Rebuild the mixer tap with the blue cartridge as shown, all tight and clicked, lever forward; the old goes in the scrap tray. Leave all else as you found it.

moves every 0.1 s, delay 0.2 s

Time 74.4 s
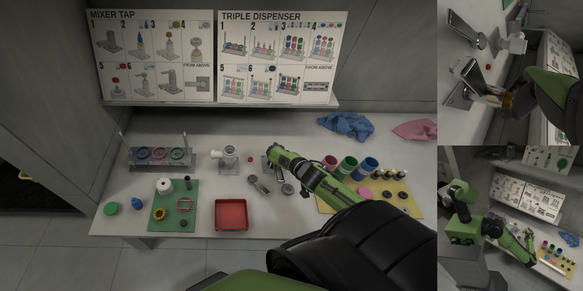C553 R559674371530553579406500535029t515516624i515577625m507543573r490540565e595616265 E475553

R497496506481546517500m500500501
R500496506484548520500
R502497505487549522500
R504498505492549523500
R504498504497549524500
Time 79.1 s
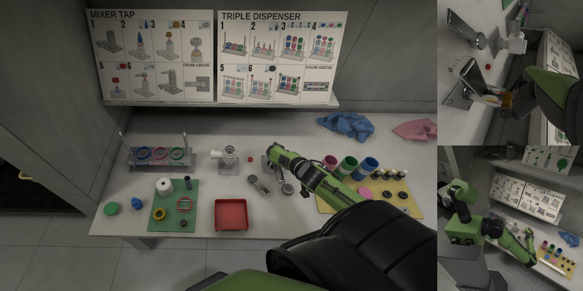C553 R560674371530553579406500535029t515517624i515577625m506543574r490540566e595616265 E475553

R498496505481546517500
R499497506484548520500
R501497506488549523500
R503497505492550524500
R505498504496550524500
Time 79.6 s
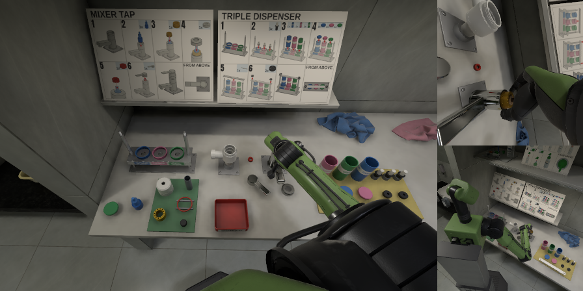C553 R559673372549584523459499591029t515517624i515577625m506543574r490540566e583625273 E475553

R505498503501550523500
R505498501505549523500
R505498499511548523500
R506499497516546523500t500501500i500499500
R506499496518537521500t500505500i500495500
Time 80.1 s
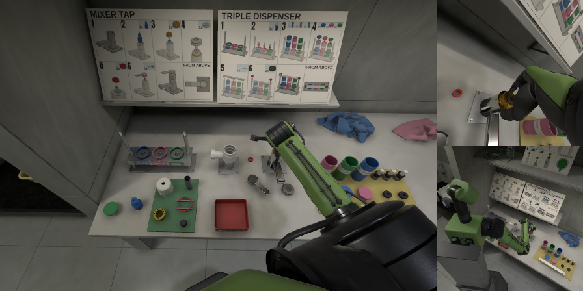C553 R559673372512599494546500589029t515517624i515577625m506543574r490540566e574627284 E475553

R504500496517524517500
R502500497512511510500t500504500i500495500
R501500499505504504500t500504500i500495500
R499500502497497497500i500495500
R497499504488490490500t500501500i500499500
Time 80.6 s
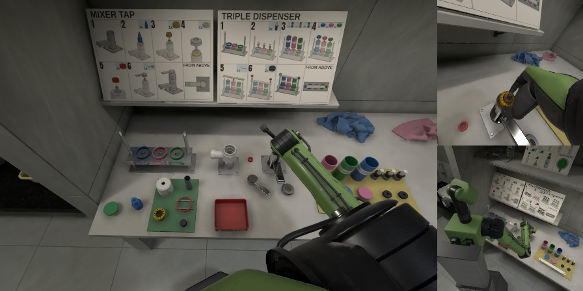C553 R560673372485597521582500558022t515521624i515573625m506543574r490540566e579626280 E475553

R496499504483478484500t500508498i501491498m500500499r500500499
R496500504482465479500t501517496i502483495m500500497r500500497
R496500502485455477500t502522494i504476493
R495500500489451476500i504478493m500500497r500500497
R495501497493450476500i503478494m500500497r500500497
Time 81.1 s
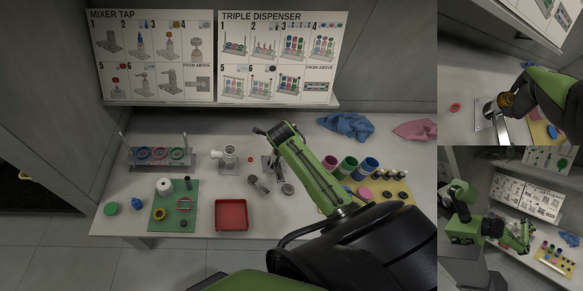C553 R560673372507600496554499584018t515524624i515570625m506543572r490540564e574627284 E475553

R495502496498450476500t502522494m500500497
R496502495503450476500m500500497r500500497
R498503493507450476500
R500504492512451477500i503477493m500500497r500501497
R501504492516451479500
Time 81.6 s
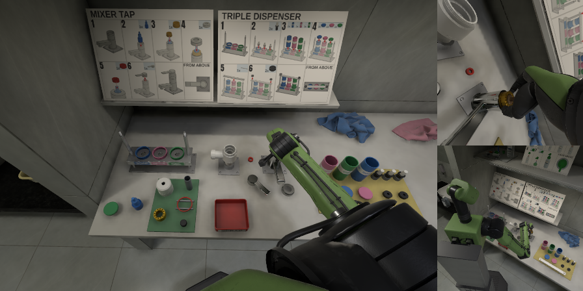C553 R559672372547586517467499594018t515524624i515570625m506543567r490540560e579627278 E475553

R502505493519453482500t501520495i503478494m500500497r500501498
R503505494521457486500
R504504494519465490500t501512497i502487497m500501499
R503503496513479495500t501502500i500498500m500500501r500500501
R502502498506491498500t501499500i500502500
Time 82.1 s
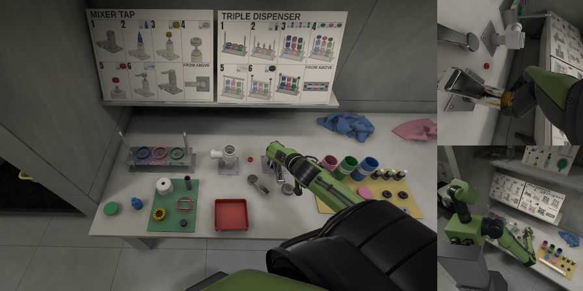C553 R559673372533555577408500539018t515524624i514570625m506543563r490542557e594618266 E475553

Rt501498500i500502500
R500500499t500497500i500503500
Rt500495500i500504500m500500502r500499501
Ri501504500m500500505r500499504
Rt500497500i501502500m500500506r500499506
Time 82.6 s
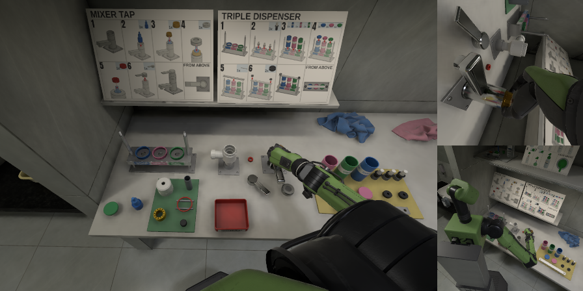C553 R560673371524547585404500527023t515521624i514574626m506543565r490542558e596616264 E475553

Rm500500506r500499506
R499499501498503501500m500500505r500500504
R498499501495507502500
R497498503489517505500
R496496505483530509500
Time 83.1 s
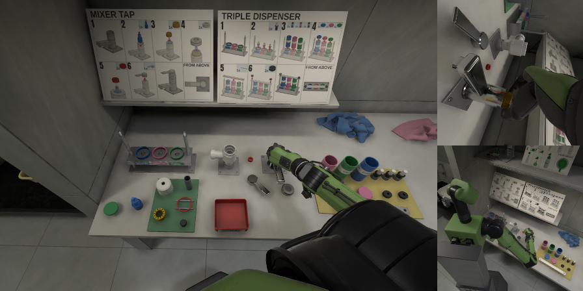C553 R559674371527550582405500531028t515517624i515577626m506543574r490540565e596616265 E475553

R496495505480540512500
R497496505481545517500
R499496505483548520500
R501497505487547520500
R502498504491540518500t500505500i500494500
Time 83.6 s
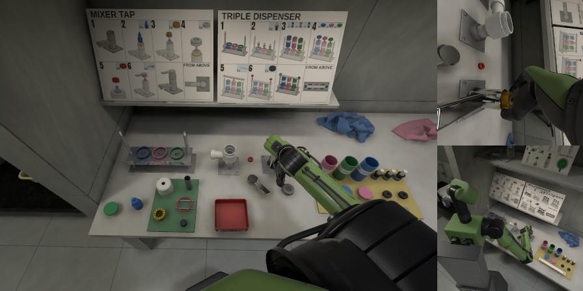C553 R559673372550578538441498580028t515517624i515577626m506543574r490540566e587623270 E475553

R502499503496526512500
R502498501499512505500t500505500i500494500
R502499500500504501500t500504500i500499500
Rt500500499i500497499
R500500499500497498500t500506499i501490498m500500499
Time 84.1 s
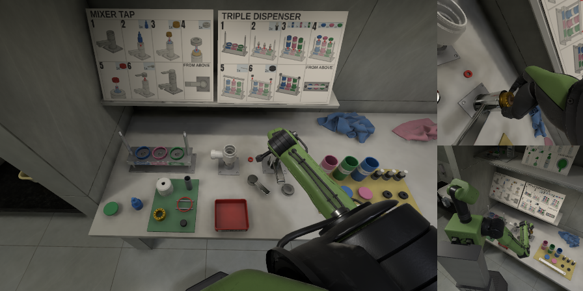C553 R559673372541591506487500599021t515522624i515573626m506543574r490540566e577627279 E475553

R500500499501490495500t501514497i502482496m500500497r500500497
R500501497504474488500t502521494i503476493
R499502494508459481500m500500497r500500497
R500502492513451478500t502522494i503477493m500500497r500500497
R501503492517450479500t501521494m500500497
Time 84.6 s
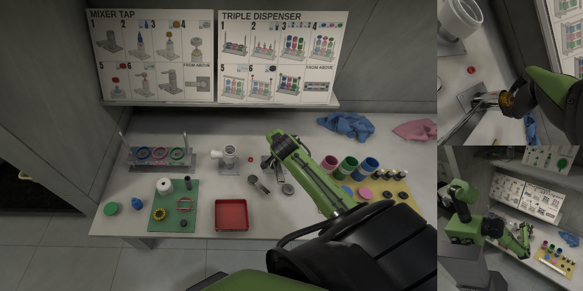C553 R560673372548585520463499593018t516524624i515570625m506543571r490541563e580626277 E475553

R502505494520454483500m500500497r500500497
R504505494521458487500t501519495i503479494
R504504495518469491500t501509498i501490498m500500499r500500499
R502502496511483496500t501500500i500501500m500500502r500500502
R501501498505493499500t501498500i500502500m500500502r500500502
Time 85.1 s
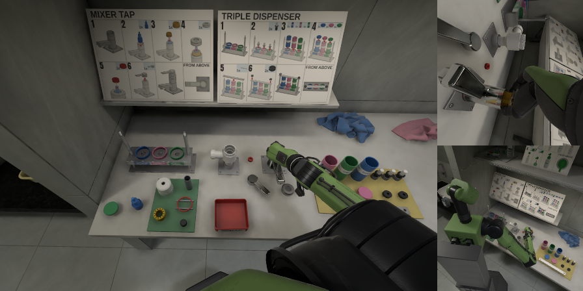C553 R559673371531553579407500536017t515524624i515570625m506543567r490541559e594617266 E475553

Rt501497500i500502500
Rt500496500i500503500
Rt500495500i500504500m500500502r500500502
Ri500503500m500500504r500500503
R499500501499501500500r500500504
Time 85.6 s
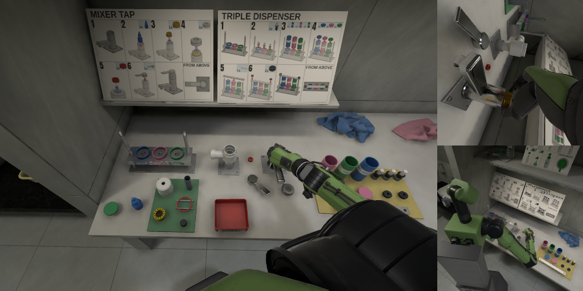C553 R560673371523547585404500527024t516520624i515575626m506543569r490541561e596616264 E475553

R498499501497505501500t499499501m500500503
R497498502493511502500r500500502
R497497504486523506500
R497496505481535510500
R497495505480543515500
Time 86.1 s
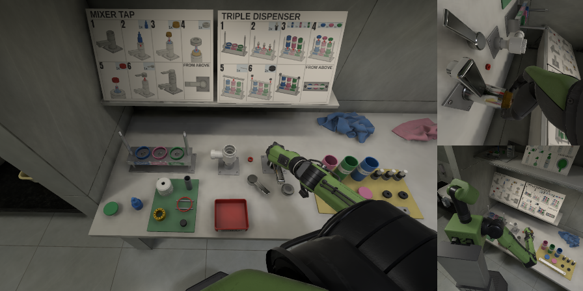C553 R559673371532554578407500538028t515517625i515577626m506543574r490540565e595616265 E475553

R497496505482547519500
R500497505485546520500
R501497505489542518500t500503500i500498500
R502498503494530513500t500506500i500495500
R502499502497516507500i500494500
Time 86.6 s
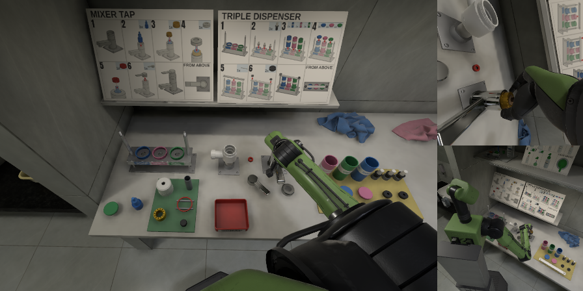C553 R559673372548585522461499592028t515517625i515577626m506543574r490540566e582625274 E475553

R502499500499506502500t500506500i500494500
R501499500500502501500t500502499i500497499
R500500499501498499500t500509498i501491498m500501499r500500499
R500500499501495497500t501517495i502482495m500500497r500500497
R500500498503482491500t502522494i503478494m500500497
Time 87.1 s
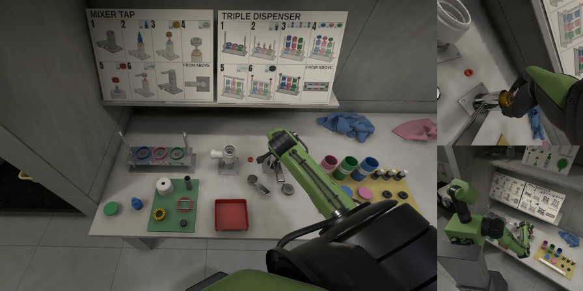C553 R559673372543590508482500598020t515523625i515572625m506543574r490540566e577627279 E475553

R499501496507466484500t502521494i503478494m500500497r500500497
R500502493512455480500t502522494i503477494m500500497r500500497
R501503492516452480500i503478494m500500497
R502504494519453482500m500500497r500500497
R503505495521456486500
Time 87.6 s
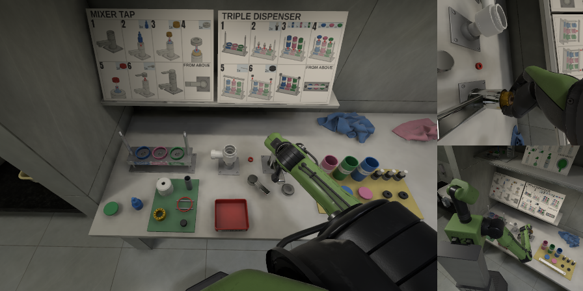C553 R560673372550575543436499577017t516525624i515571625m507543569r490541561e585624272 E475553

R503504495519466490500t500512497i501488497r500500499
R502502496513480494500t500501500i500499500m500500501r500500501
R501501498506492498500t500499500i500502500r500500502
Rt500498500i500502500
Rt500497500i500503500m500500501
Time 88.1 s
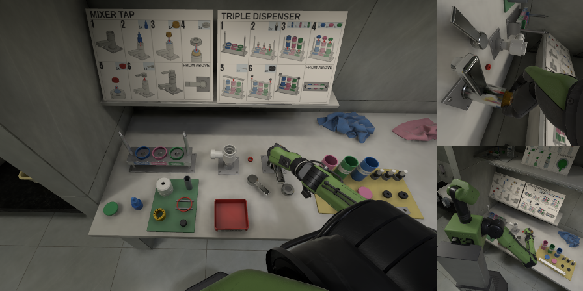C553 R559673371525548584404500528019t515524625i515572625m507543567r490541560e596616264 E475553

R500500500500500500500t500494500i500505500m500500502r500500501
Ri500503500m500500504r500500503
Rm500500504r500500504
R499500500498502500500m500500504
R499499501495506501500r500500502
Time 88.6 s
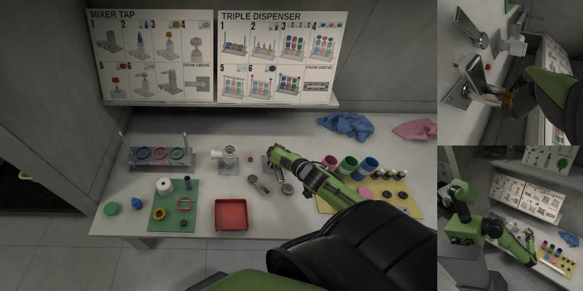C553 R560673371524547585404500527028t515518625i515577625m507543571r490540563e596616264 E475553

R498498503490515504500
R496496505484528508500r500500501
R496496504481538512500m500500501
R497495505481544516500
R499496505483548519500
